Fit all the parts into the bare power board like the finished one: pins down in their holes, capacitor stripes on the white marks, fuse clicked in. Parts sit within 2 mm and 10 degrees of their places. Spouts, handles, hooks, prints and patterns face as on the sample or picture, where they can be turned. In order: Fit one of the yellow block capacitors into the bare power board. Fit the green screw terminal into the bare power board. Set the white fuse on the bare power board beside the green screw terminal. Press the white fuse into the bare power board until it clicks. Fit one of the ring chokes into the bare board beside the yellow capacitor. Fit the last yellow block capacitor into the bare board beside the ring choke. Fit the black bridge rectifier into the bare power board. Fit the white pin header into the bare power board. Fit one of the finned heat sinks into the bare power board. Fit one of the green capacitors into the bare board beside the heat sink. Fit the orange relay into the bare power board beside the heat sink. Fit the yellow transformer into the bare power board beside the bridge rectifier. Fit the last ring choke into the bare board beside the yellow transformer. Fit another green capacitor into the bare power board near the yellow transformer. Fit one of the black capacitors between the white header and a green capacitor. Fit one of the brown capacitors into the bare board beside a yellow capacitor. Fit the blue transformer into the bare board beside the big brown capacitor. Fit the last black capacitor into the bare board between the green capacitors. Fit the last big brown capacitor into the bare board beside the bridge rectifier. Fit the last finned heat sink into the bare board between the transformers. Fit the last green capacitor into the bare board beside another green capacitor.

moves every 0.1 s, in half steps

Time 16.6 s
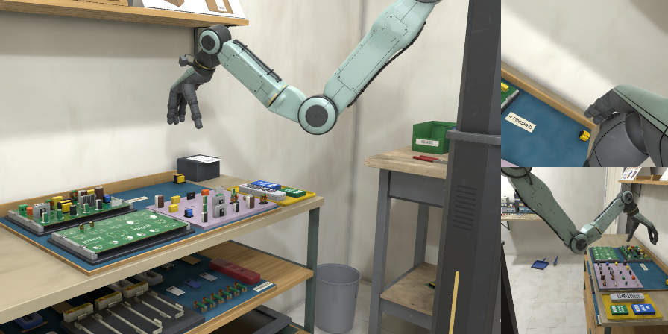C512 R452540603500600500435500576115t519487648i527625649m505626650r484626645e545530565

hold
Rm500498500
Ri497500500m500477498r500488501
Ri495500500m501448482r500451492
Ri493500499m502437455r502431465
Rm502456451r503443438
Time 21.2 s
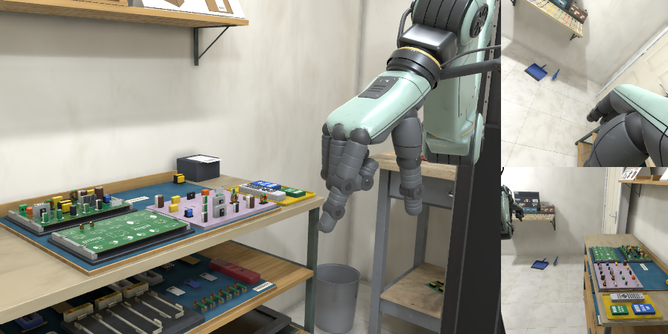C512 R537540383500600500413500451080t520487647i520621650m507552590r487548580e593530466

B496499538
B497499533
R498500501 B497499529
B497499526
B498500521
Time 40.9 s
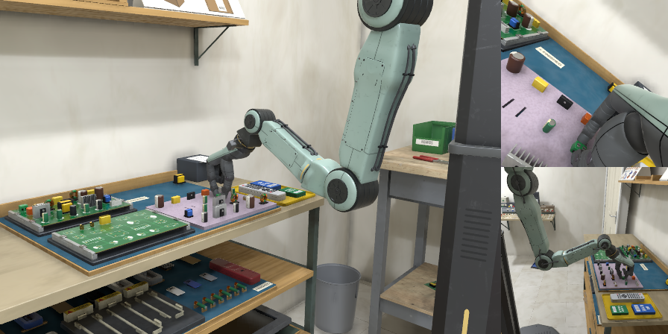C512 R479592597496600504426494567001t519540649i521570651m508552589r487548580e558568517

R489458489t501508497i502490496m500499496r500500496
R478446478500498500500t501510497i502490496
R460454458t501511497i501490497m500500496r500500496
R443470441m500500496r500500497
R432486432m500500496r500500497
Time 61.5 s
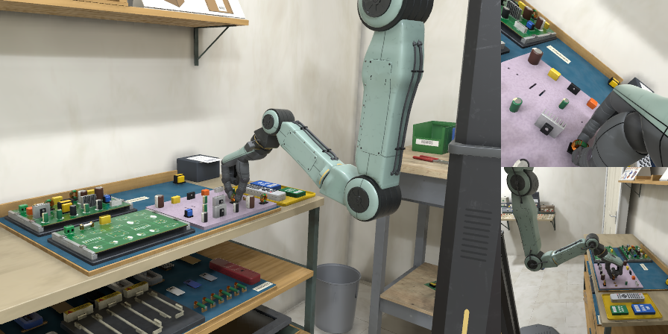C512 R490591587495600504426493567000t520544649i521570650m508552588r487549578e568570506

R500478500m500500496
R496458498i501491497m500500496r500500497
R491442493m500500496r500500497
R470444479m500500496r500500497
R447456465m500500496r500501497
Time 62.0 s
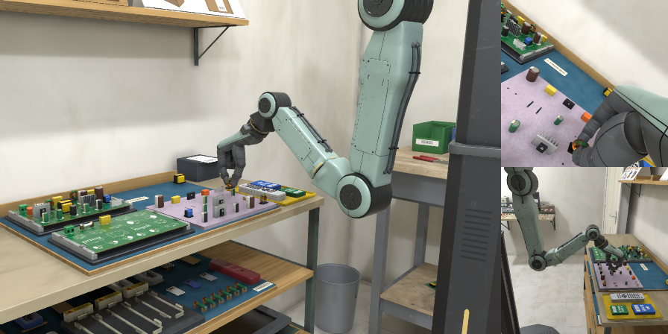C512 R485579584495600505426493567000t519544648i522570650m508552581r487549573e564569510

R426476451t502510497m500500496r500501497
R415492442
R411498438m500501497r500501497
R411498438
R411500438
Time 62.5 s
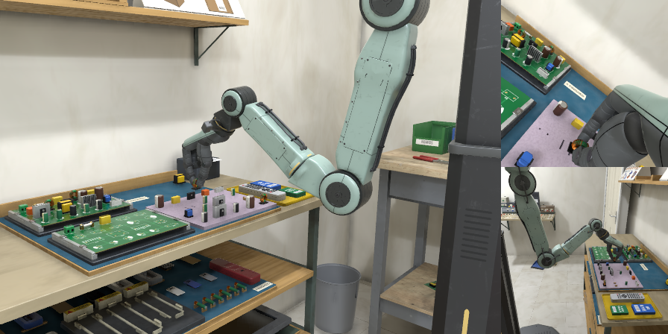C512 R462577568496600505426494567000t520544648i522570650m508553577r487550569e554568512

R411500438m500501499r500501499
R411500438
R409500437
R411504438
R411508440
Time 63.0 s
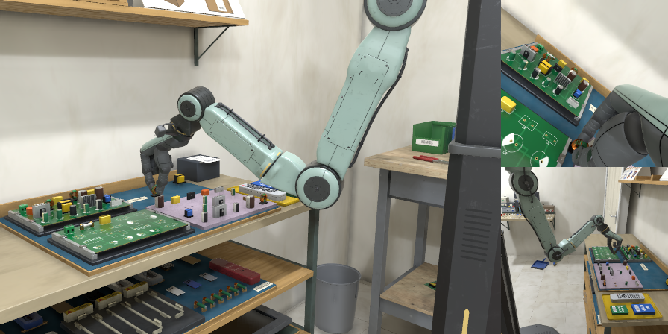C512 R440577552496600505426494567000t520544648i522570650m508554576r487551568e540564511

R413514442
R421518445
R442516458
R466510475
R485504491
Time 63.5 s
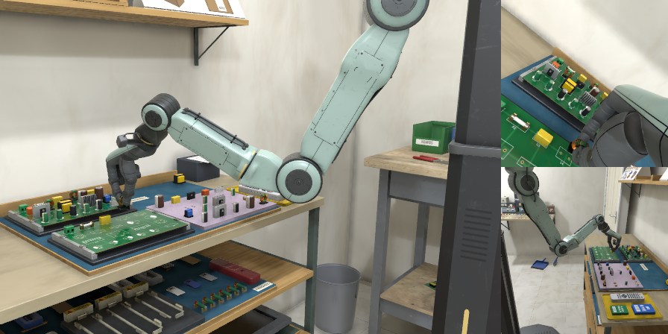C512 R421581539496600505426494567000t520544648i522570650m508554576r487551568e528560508

hold
hold
hold
R502506498500506500500
R502514498500512500500
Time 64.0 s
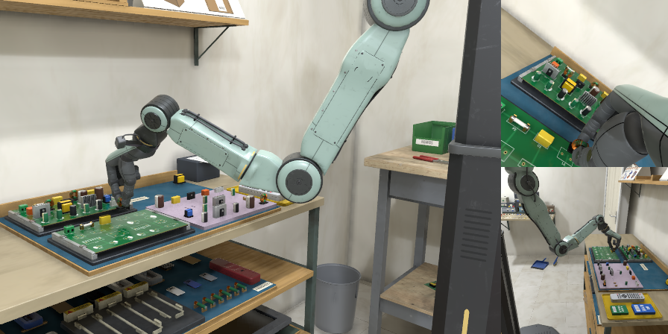C512 R421582539495600505428493569000t520544648i522570650m508554576r487551568e528560508

R502520498
R500522500
R500520500
R500516500
R500514500
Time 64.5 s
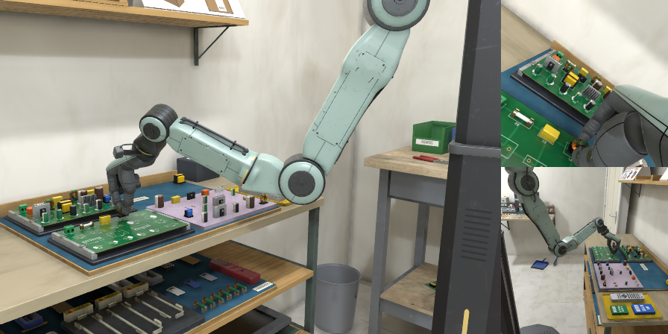C512 R421587539495600505429493571000t520544648i522570650m508554576r487551568e529560507

R500512500
hold
hold
hold
hold
R500500500t502507498i501493498
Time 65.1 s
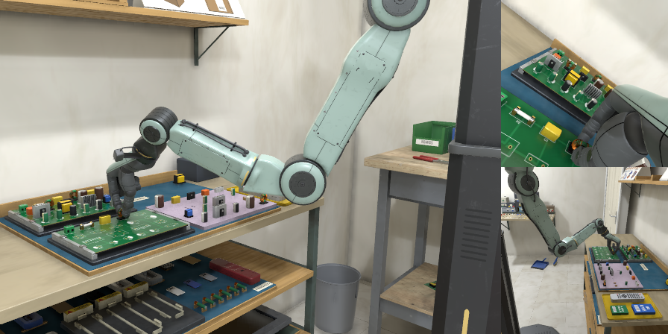C512 R421589539495600505429493571000t520544649i522570650m508554576r487551568e529560507

R500502500t500503499i500498499
Rt500499500i500501500
hold
R500498500t500499500
Rt500499500i500501500
R500496500t500497500i499503500
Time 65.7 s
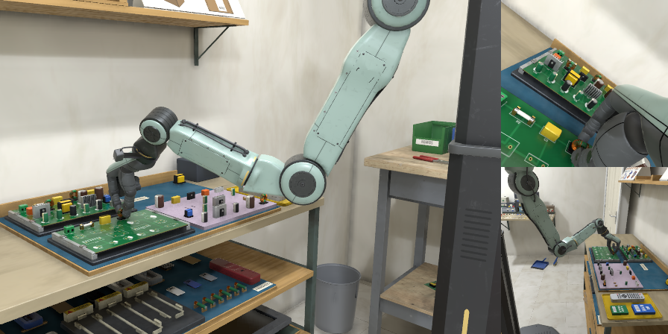C512 R421589539495600505429493571002t519542649i521571650m508554576r487551568e529560507

R500494500
R500490500t500497500m500500502r500499503
R500484500m500498508r500499506
R500474500m500499505r500499506
R502466502m499499508r500499506
